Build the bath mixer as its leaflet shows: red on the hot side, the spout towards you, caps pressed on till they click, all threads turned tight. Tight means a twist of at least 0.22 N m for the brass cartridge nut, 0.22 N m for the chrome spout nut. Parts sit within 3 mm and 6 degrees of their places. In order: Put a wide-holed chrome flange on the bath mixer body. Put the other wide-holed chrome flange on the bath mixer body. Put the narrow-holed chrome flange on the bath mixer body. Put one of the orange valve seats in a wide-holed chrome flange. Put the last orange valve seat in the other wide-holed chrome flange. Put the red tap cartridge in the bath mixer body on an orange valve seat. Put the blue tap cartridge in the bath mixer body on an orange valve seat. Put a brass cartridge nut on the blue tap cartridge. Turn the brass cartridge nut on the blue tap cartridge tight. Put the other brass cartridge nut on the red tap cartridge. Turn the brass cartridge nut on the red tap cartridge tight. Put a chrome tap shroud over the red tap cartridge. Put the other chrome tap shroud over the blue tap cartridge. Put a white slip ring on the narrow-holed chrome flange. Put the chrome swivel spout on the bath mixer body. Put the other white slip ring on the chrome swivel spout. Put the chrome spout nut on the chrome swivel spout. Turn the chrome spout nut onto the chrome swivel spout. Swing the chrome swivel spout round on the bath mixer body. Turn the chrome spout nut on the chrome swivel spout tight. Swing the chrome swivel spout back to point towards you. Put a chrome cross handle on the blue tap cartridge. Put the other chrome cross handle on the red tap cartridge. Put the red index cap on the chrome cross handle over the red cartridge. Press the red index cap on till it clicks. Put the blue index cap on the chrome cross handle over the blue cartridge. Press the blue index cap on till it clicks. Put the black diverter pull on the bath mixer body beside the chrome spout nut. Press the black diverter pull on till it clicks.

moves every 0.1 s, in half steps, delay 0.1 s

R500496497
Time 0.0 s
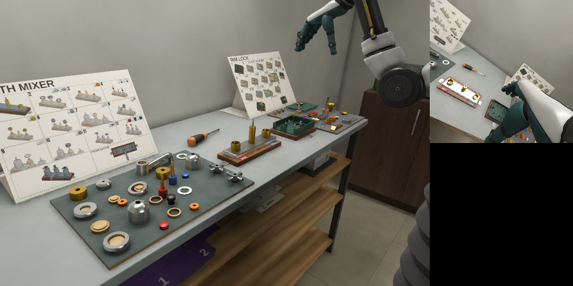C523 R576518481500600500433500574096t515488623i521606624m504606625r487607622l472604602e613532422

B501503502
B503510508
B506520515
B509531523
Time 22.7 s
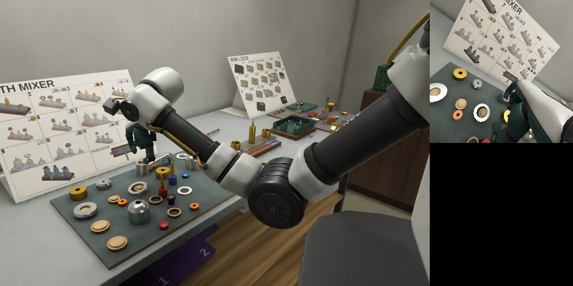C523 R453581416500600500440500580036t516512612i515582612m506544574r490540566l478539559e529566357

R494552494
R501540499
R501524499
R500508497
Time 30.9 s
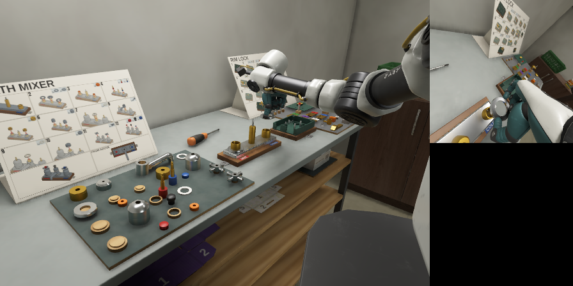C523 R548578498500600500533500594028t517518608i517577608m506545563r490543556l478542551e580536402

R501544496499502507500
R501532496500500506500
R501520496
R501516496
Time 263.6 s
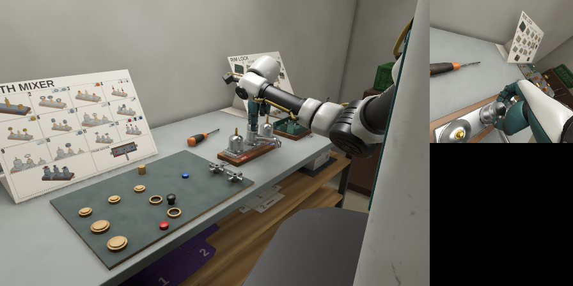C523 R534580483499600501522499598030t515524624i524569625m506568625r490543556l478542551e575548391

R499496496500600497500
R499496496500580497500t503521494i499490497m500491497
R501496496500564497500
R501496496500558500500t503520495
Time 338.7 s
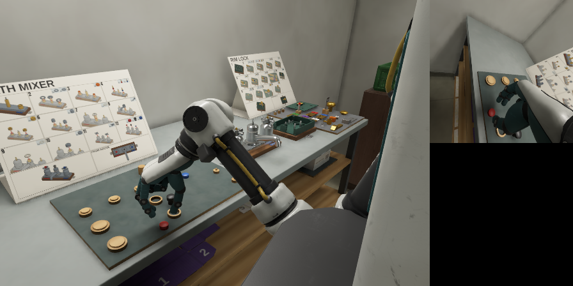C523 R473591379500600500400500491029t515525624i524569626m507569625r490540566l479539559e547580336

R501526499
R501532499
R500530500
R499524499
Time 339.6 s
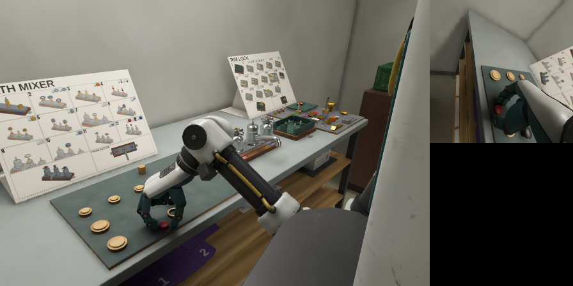C523 R473600379500600500400500491028t515525624i524568626m507569625r490540566l479539559e551581334

Rt500504500i500493499m500495500
Rt500504500i500492499m500495500
Ri500493499m500495500
Rt500503500i500494500m500495500
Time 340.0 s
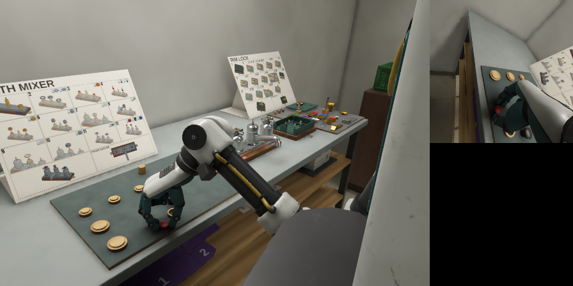C523 R473600379500600500400500491018t515530624i524563626m507563625r490540566l479539559e551581334

Rt500499500i500493500m500495500
Ri499493500m500500499
Rt500504499i499496498m500498499
Rt501510497i499496497m499497498r500501498l500500498
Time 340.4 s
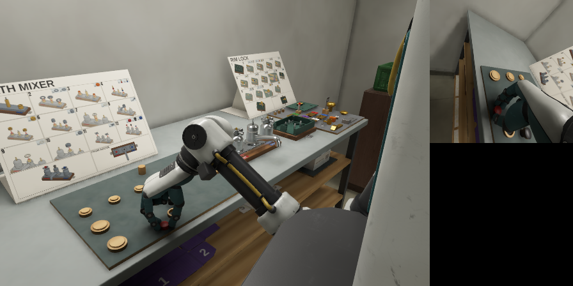C523 R473599379500600500400500491015t515529625i525560627m507559626r490540566l479539559e551581334

R503498497t501511497r500500497
R501478499i499495499m500496499r500500497l500500497
R503454503t501508498i499495498r500500497
R513438527m500496498r500500497l501501498
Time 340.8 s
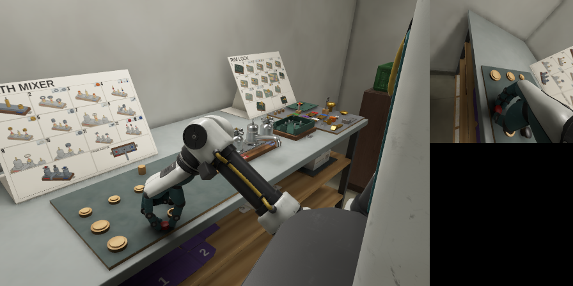C523 R474598379500600500400500491013t515532624i524560626m506559625r490540563l479540557e550581335

R527438552r500500497l501501498
R538450578500502500500
R545464588i499495499r500500497l500500498
R545470590499502501500
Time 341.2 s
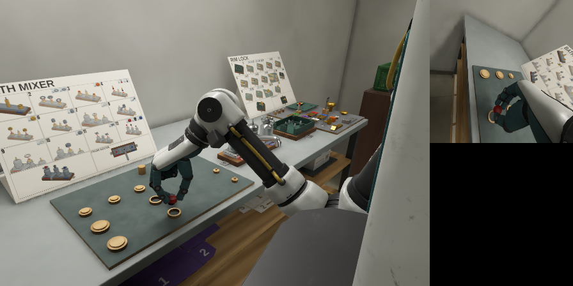C523 R479587389500600501400500491013t515531624i524559625m506559625r490540560l479540554e557578353

R545470590499504501500r500501497l500500498
R545470590
R547470589500502500500
R545470590500502500500r499501499l500501499
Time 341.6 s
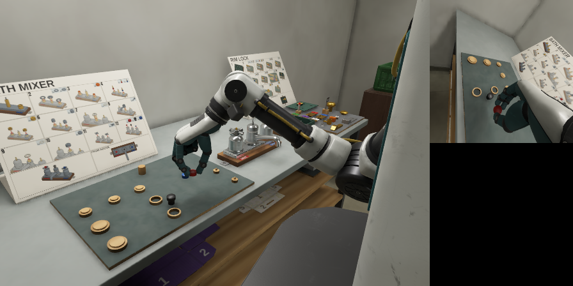C523 R488581409500600500400500493013t515531624i524559626m506559625r490541557l479540552e577563378

R547470592500504500500
R547470592
R547470592501502501500r500502499
R545470590503502500500
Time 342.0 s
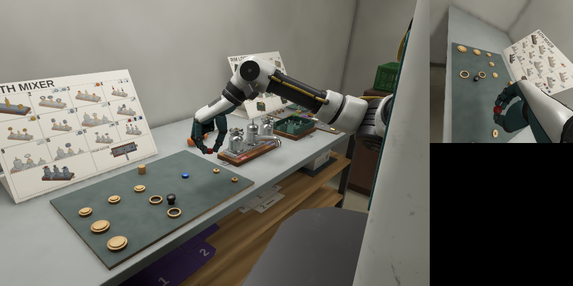C523 R498575428500600499400500495013t515531624i524559626m506559625r490542556l478541551e588545391

R545470590501504499500
R545470590
R544470589500502500500
R541474583501502501500
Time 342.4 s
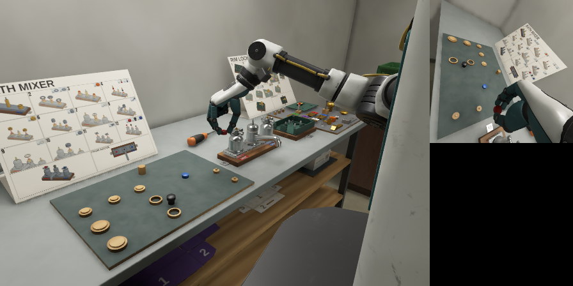C523 R508570449500600500400500497013t515531624i524559626m506559625r490543556l478542551e588535396

R537478573
R531488556501502499500
R523498542
R513510521
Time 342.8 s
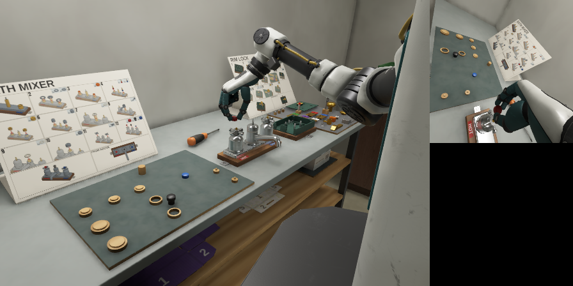C523 R516566465499600500400499499013t515531624i524559626m506559625r490543556l478542551e579533400

R504512504
R503508497
R501500496
hold
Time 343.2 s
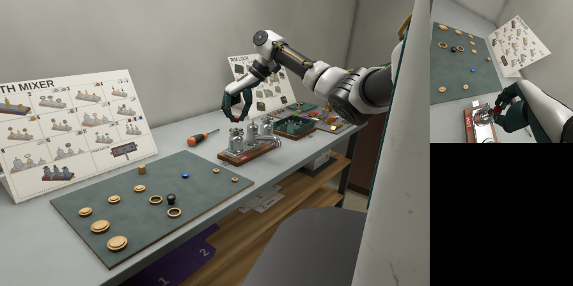C523 R518569468500600500400500499013t515531624i524559626m506559625r490543556l478542551e576533400

hold
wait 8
R501494496
hold
R501496496
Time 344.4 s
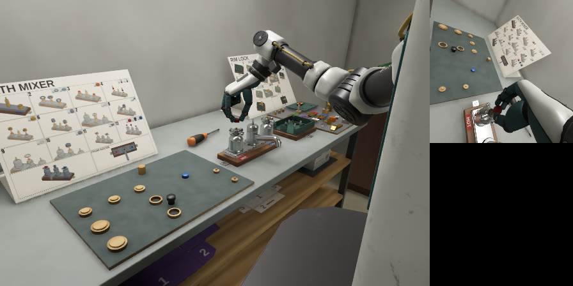C523 R518569468500600500400500499013t515531624i524559626m506559625r490543556l478542551e576533400

hold
R501498496
R503508497
R503518497
R503522497
R501516496t500508498
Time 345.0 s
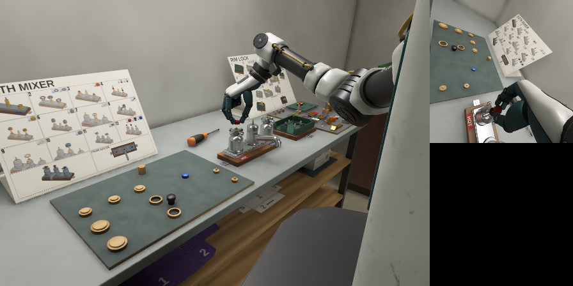C523 R518571468500600500400500499013t515531624i524559626m506559625r490543556l478542551e576534400

R501510496
R500508497
R500504497
hold
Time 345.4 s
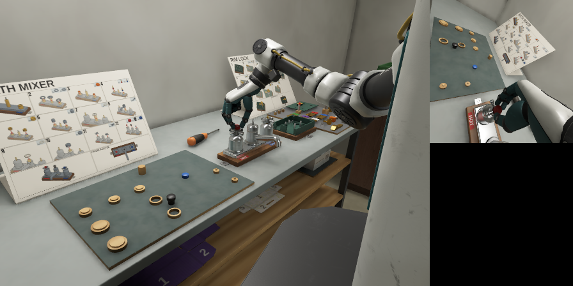C523 R518575468500600500400500499013t515531624i524559626m506559625r490543556l478542551e576535399

hold
Rt500504499i499497499m500498499
Rt500499500i500499500m500499500
Rt500498500i500502500m500502500
Rt500497500i500504500m500504500
hold
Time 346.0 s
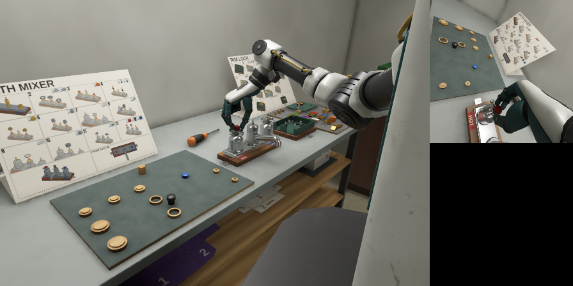C523 R518575468500600500400500499016t514529624i524560626m506560625r490543556l478542551e576535399

Ri500503500m500503500
Rt500501500i500503500m500502500r500499502l500499504
Rm500502501r500498506l500499503
R501486496t501497501i499505500m500506501r500498504l501498506
R501472496r500498506l501499504
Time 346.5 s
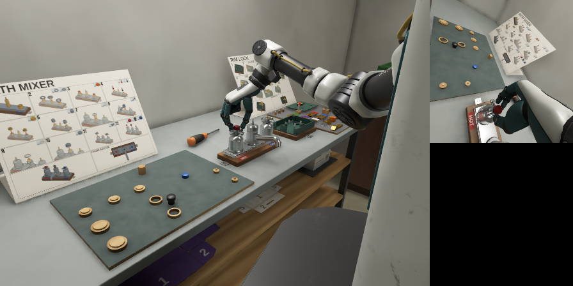C523 R518575468500600500400500499021t514529624i524565626m506564625r490542558l478541554e576535399

R514468500m500504500r500499505l500500503
R534480508t500498500l500500502
R540494511r500500502
R524506504r500500501
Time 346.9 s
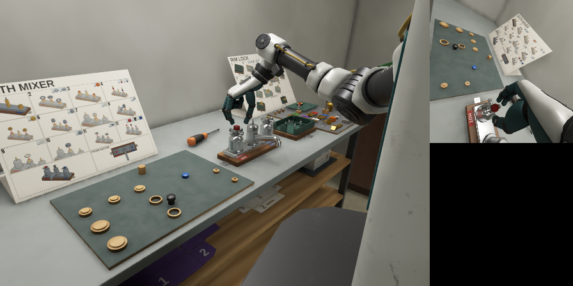C523 R521571469500600500400500499029t515525625i523569626m506569625r490540565l478540558e578533400

R506514497r500500501l500500501
R500520494501500499500
R501524496
R503530497i501502501
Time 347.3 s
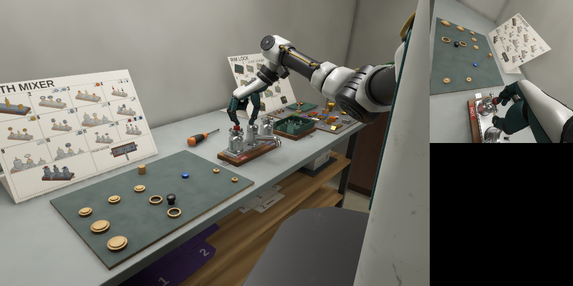C523 R524572470499600501400499499029t515524625i523567625m506569625r490540566l478539559e579532400

R503534497i501503501
Ri501504502
Ri501505502
Ri501506503
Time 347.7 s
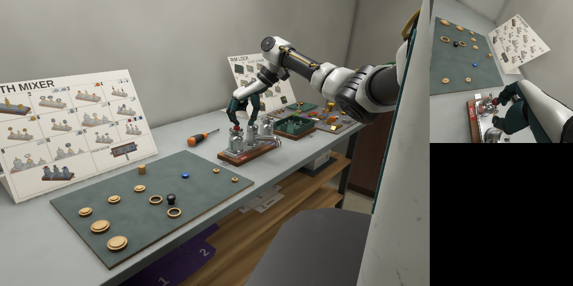C523 R524573470498600501400498499028t515524625i523566624m506569625r490540566l478539560e579533400

hold
R503518497t500504499i501504501m500499499
R503494497t500508498i500501500m500496499r500500498l501500498
R489484492t501509498i500499500r500500497
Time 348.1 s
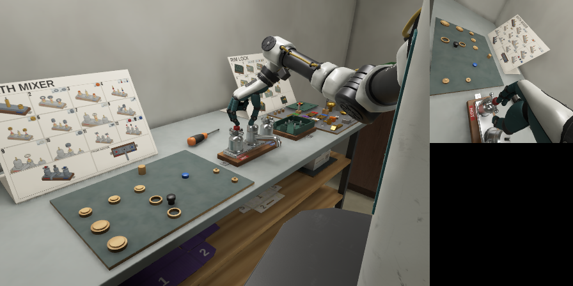C523 R524573470498600501400498499028t515525625i523568625m506569625r490540566l478539560e579532400

R466482483r500500497l501500497
R460494477t500503500r500500497
R477510483t499494502m500501501r500500503l500500502
R496520493r500500502l500500502
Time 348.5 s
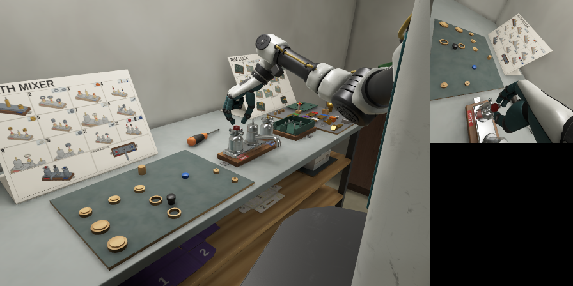C523 R519571469500600500400500499017t516534623i523567625m506565624r490540563l479540557e577534400

R504518499
R503508497t500498500r500500501l500500501
hold
R500496497
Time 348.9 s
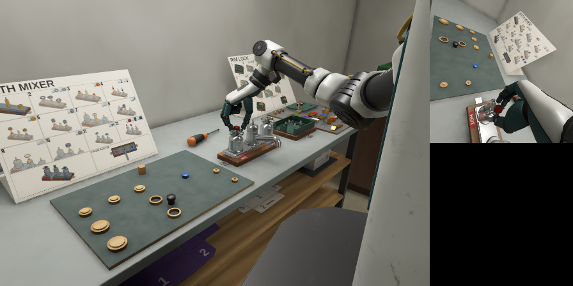C523 R519575468500600500400500499024t515527625i523567625m506566625r490540565l479539559e576536399

hold
Rt500505500i500497501m500495500
hold
Rt500505500i500496500m500495500
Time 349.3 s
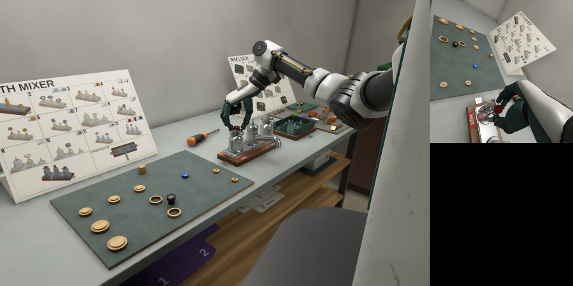C523 R519575468500600501400500499023t515528624i523566625m506566625r490540566l479539559e576536399

Rt500504500i500494500m500495500
Rt500499500i500494500m500495500
Rt500501500i500499500m500499500
Rt501506498i500499498m500498498r500500499
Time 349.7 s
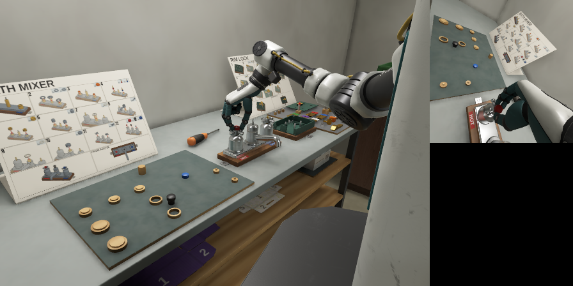C523 R518575468500600501400500499015t515531625i524561626m506560626r490540566l479539559e576536399

Rt501510498i500498499m500497498r500500497l500500497
R501494496l501500497
R501490496i499496499r500500497
Rt501507498m500496498r500500497l501501498
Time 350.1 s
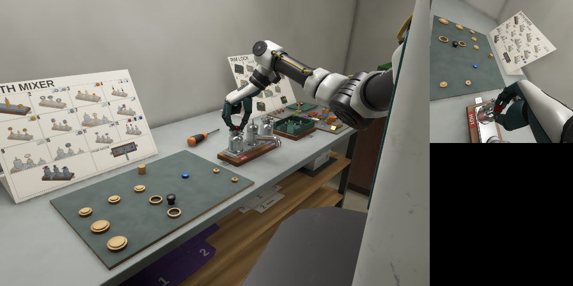C523 R519575468500600500400500499013t515533625i524562626m506561626r490540563l479539557e576536399

Rl500500498
Rr500500497l500500498
Rl500500498
hold
Rr500501499l500501498
hold
Rt500504499i500498499m500498499l500500499
Rt499500500i500499500m500499500r500499501l500499501
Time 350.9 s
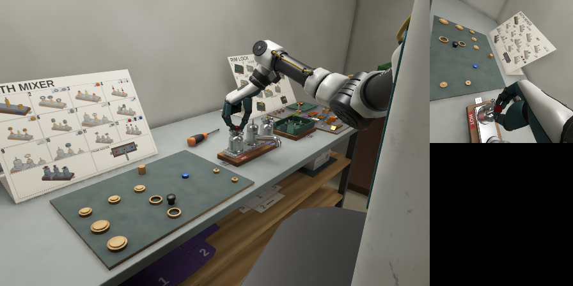C523 R519575468500600500400500499013t515533625i524562625m507561625r491541559l479541552e577535399

Rt500498500i500502500m500502500
Rt500496500i500504500m500504500
Rt500494500i500506500m500506500r500500502l500500502
Rt500495500i500504500m500505500r500500502l500500504
Rt500498500
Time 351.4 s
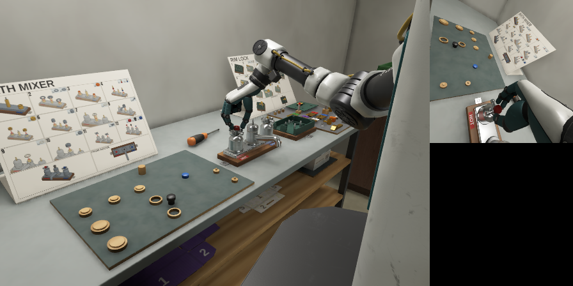C523 R519575468500600501400500499021t515529625i524565625m507565626r491539560l478540554e577535399

Rr500500502l501500504
Rr500500502l500500502
hold
Rr500500502l500500501
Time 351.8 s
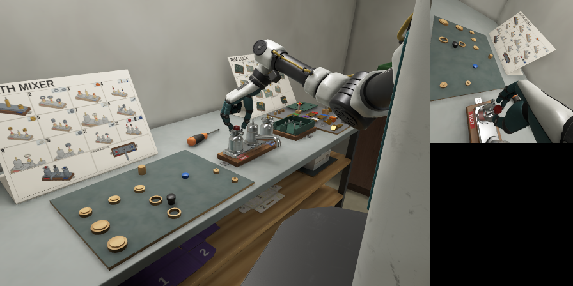C523 R519575468500600501400500499026t515526625i524567625m507568626r491539563l478539559e576535399

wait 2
R500474494r499501501
R493456490500502500500t500498500i500501500m500501500
R469464469500508500500r500501501
R443488444499516501500i500501500r500500501
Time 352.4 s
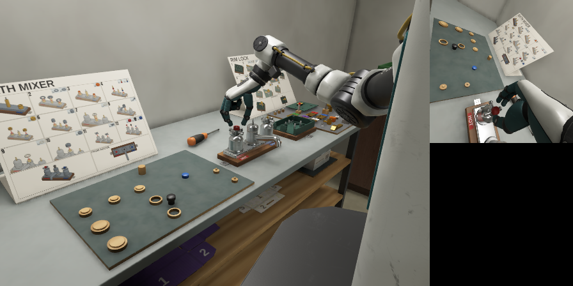C523 R518571468500600501400500500026t515526625i524568625m507568626r490540565l478539559e577534400

R428512431499522501500
R428528431500526500500
R428540434500528500500
R431544437500530500500
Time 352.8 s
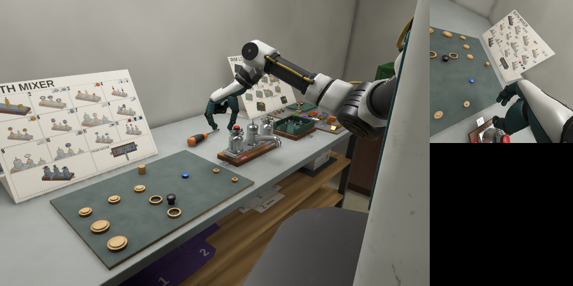C523 R505573455500600500401500514029t514525625i524568625m507568626r490540566l478539559e579542395

R433544439500532500500
R438544441501534501500
R445540448501534501500
R456532456500530500500
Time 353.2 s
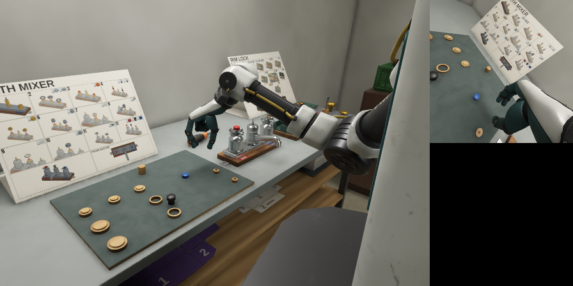C523 R490583443500600500407500537029t514525625i524568625m507569626r490540566l478539559e570558384

R466526466500524500500
R473520473501518499500
R482514482501512499500
R487508487500508500500
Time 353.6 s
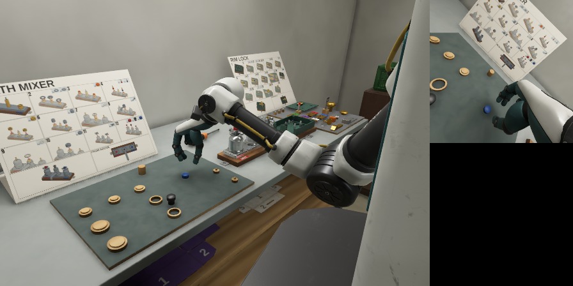C523 R482589435500600500416500554029t514525625i524568625m507569626r490540566l478539559e559567373

R494502492
hold
hold
R501496499
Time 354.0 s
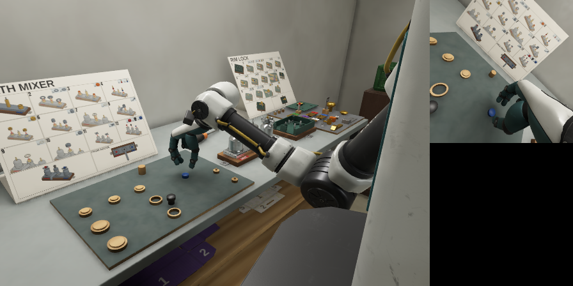C523 R480591434500600500417500557029t514525625i524568625m507569626r490540566l478539559e557569371

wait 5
R500496500
hold
hold
hold
R500510497
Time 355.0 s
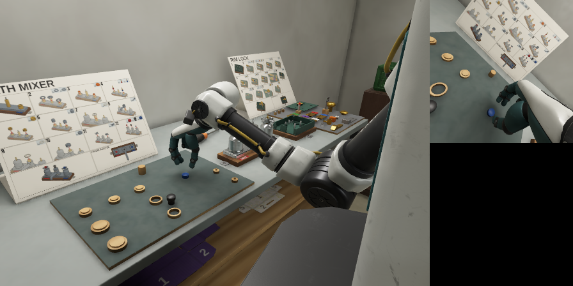C523 R480591434500600500417500556029t514525625i524568625m507569626r490540566l478539559e557568371

R500524497
R501532496
R501530496
R500524497
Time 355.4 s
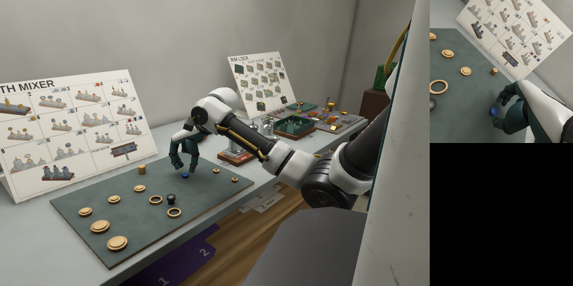C523 R480595434500600500417500557029t514525625i524568625m507569626r490540566l478539559e557569369

R500516497
R500506497
hold
Rt501507500i500495500m500494500
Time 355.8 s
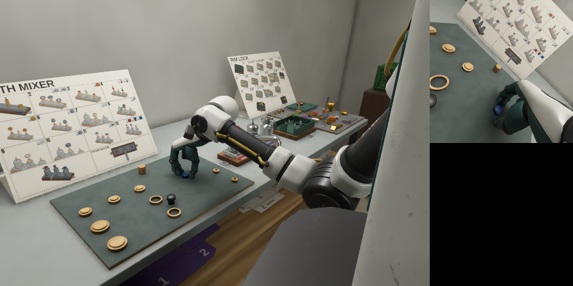C523 R480599434500600500417500556029t514525625i524568625m507568626r490540566l478539559e557570368

hold
Ri500495500
Rt500508499i500495500m500494500
Rt500508499i500495500m500494500
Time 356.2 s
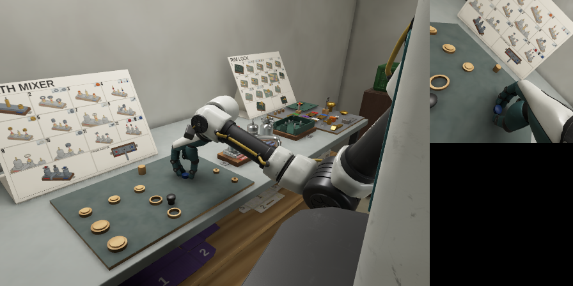C523 R481599434500600500417500556020t515528625i524563625m507563626r490540566l478539559e557570368

Ri500494500m500494500
Rt500502499i500496500m500499499
Rt501506498i499497499m499497498r500500499
Rt501511497i499496498m499495498r500500497l500500498
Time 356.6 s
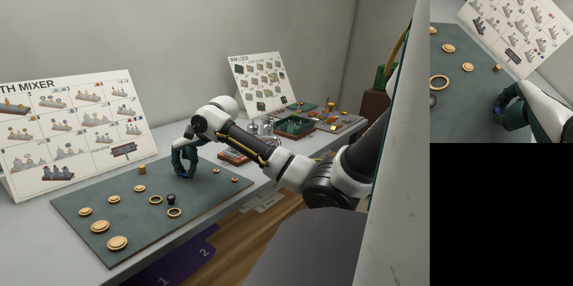C523 R480599434500600500417500556014t515530625i524559626m507559626r490540566l478539559e557570368

Rt501512497l501500497
R500494497r500500497
R500476497r500500497l501501498
R501452501500502500500m500496498r500500497l501500498
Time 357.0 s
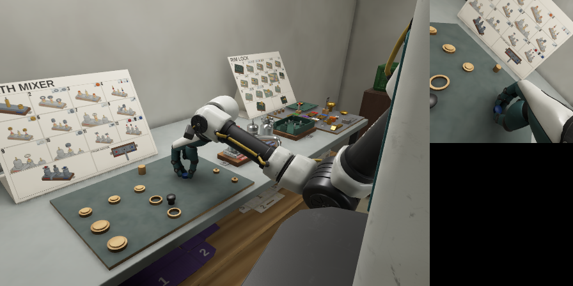C523 R481599434500600500417500556012t515532625i524560626m506558626r490540563l479540557e557570368

R514434514501510501500
R533432527500518500500t501510497i499495498r500500497l500500498
R551438542500528500500
R560446554500534500500r500501497l500500498
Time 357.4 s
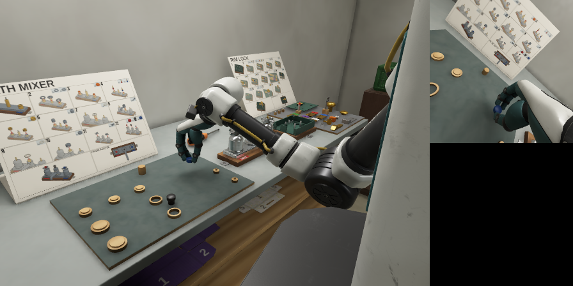C523 R485587438500600500423500564012t515532624i524560625m506558626r490540560l479540554e559567373

R562452556500536500500l500501498
R564452558501538499500
R567452561501536499500
R569452563500534500500t501509498r500501499l500501499
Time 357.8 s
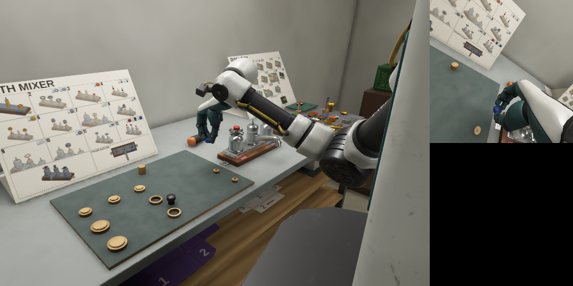C523 R498577451500600500443500582012t515532624i524560625m506558626r490541557l478541552e569560382

R574456565500534500500
R574460565501534499500
R575466566501532499500r499502499
R577472571500528500500
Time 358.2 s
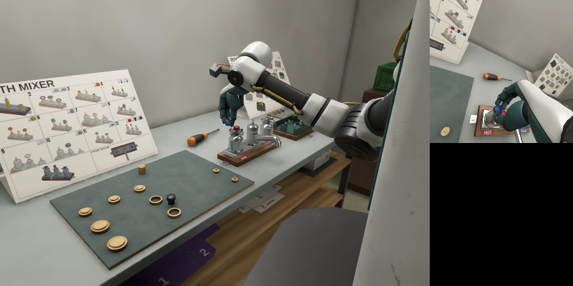C523 R514569466500600500465500594012t515532625i524560625m506558626r490541556l478542551e578550390

R577482571500526500500
R578486572501526499500
R578488569501524499500
R577488568503522500500
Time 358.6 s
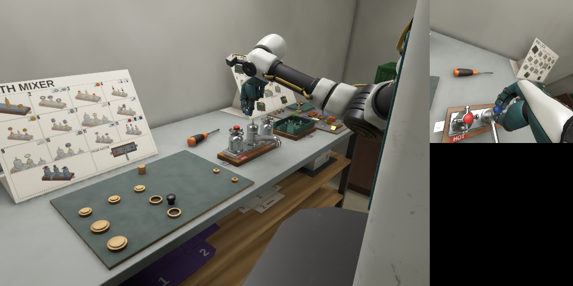C523 R530566481500600500484500599012t515532625i524560625m506558626r490543556l478542551e583541395

R572490563501518499500
R562494556501516499500
R551502545500512500500
R535510532500508500500
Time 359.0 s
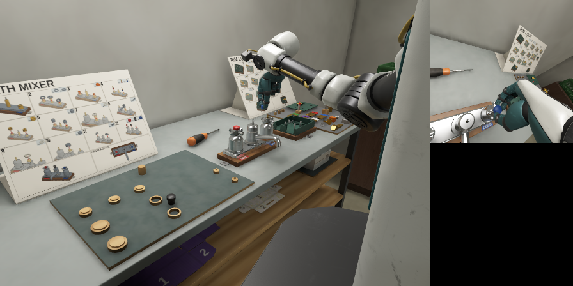C523 R545565495500600500497500600012t515532625i524560625m506558626r490543556l478542551e580536398

R518514516
R507514501
R501508496
hold
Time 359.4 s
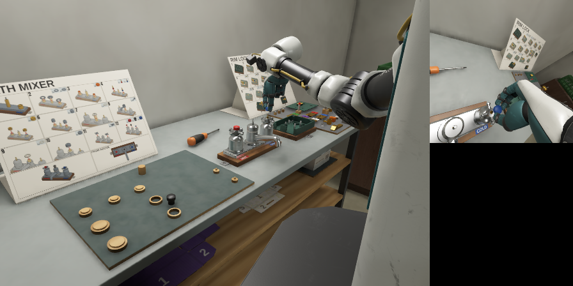C523 R549569498500600499499501600012t515532625i524560625m506558626r490543556l478542551e577535399

hold
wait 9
R500494494
hold
hold
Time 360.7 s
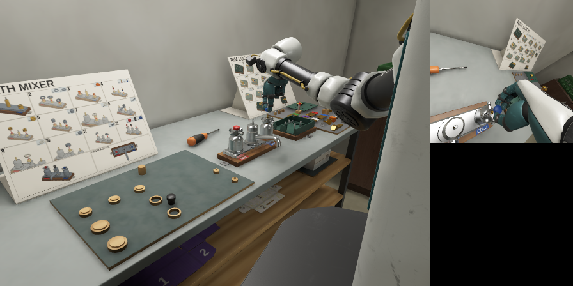C523 R548569498500600500499500600012t515532625i524560625m506558626r490543556l478542551e577536399

R501496496
R501498496
R503508497503500500500
R504518496504500499500
R503520494
